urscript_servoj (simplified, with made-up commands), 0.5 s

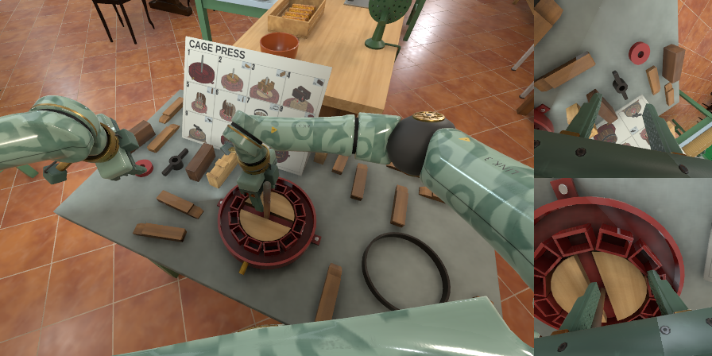R joints 72 11 -92 78 -144 109 -25, 443 -48 57, -9 -15 -98, 86 -51 0, 65. L joints 85 54 -96 116 73 -81 24, 511 239 174, 50 0 -86, 81 34 47, 56. Torso joints 386. Base. Camera 122 -10 592, 57 -8 -82, -13 -99 0
right: servoj([1.2612, 0.1870, -1.6095, 1.3607, -2.5061, 1.8945, -0.4367])
right: rq_move(105)
left: servoj([1.4898, 0.9496, -1.6745, 2.0274, 1.2753, -1.4050, 0.4123])
left: rq_move(125)
set_torso([0.386])
set_base([0.000, 0.000, 0.0000])

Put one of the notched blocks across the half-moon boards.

right: servoj([1.2854, 0.1903, -1.5907, 1.3725, -2.4968, 1.9184, -0.4023])
right: rq_move(106)
left: servoj([1.4803, 0.9203, -1.6678, 2.0012, 1.2931, -1.4009, 0.4576])
set_base([0.000, 0.000, 0.0001])
